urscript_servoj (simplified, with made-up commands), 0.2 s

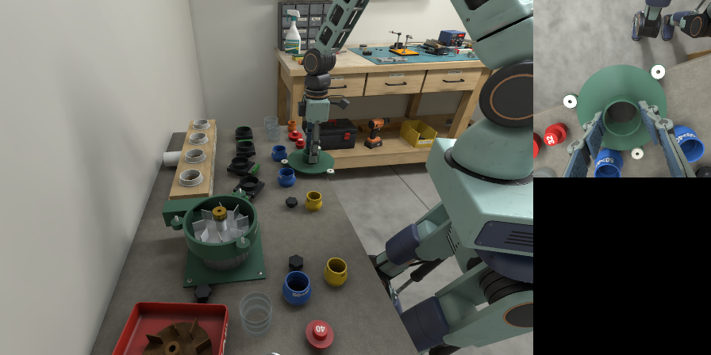R joints 34 36 -2 115 3 29 -54, 388 -254 54, 0 1 -100, -26 97 1, 56. Torso joints 377. Base. Camera 356 551 505, 18 -80 -57, -98 -21 -2
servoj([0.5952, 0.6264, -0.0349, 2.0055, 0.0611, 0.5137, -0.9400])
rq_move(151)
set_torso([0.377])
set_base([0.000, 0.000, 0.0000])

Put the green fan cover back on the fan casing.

servoj([0.5849, 0.5362, -0.0411, 2.0048, 0.0537, 0.6057, -0.9279])
rq_move(169)
